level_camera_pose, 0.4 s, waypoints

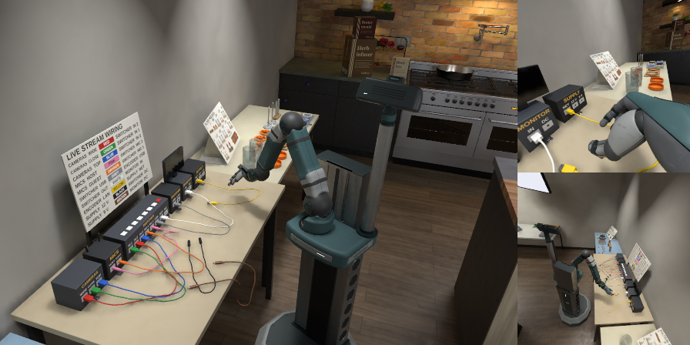R -107 1063 1856, -74 66 9, 12 -1 99, 17, tips 15 24 124, 15 69 125, 6 43 74. Base. Camera 2043, 2 48 88, 100 -3 0
R473766714426566509512499599017t500500500i500500500m500500500 B500500500

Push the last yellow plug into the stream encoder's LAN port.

R467785709419558509511499599018 B500500499
